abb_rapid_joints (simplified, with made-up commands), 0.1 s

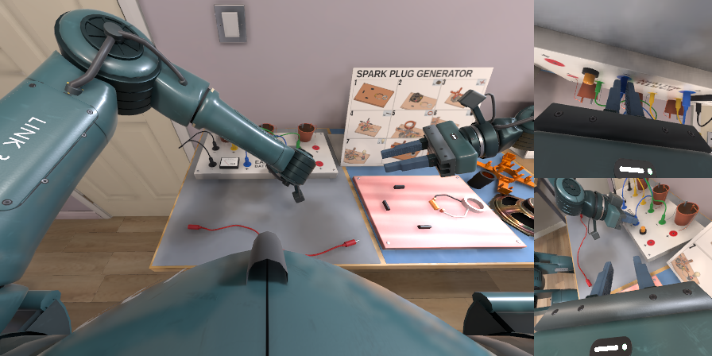R joints 105 89 -108 110 -39 58 -70, 408 -279 160, 22 80 -55, 97 -26 1, 36. L joints 106 -6 -126 96 -130 68 -58, 520 -58 50, 76 0 -65, -1 100 -1, 10. Torso joints 314. Base. Head 0 49. Camera 107 0 440, 66 0 -75, 0 -100 0
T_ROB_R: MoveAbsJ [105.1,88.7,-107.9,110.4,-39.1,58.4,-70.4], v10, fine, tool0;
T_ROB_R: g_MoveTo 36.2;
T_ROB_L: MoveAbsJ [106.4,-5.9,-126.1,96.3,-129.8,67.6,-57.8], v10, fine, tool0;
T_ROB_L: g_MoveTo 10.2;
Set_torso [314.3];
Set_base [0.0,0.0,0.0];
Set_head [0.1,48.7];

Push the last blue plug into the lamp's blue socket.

T_ROB_L: MoveAbsJ [106.6,-5.7,-125.9,96.0,-129.6,67.4,-58.2], v20, fine, tool0;
T_ROB_L: g_MoveTo 0.0;
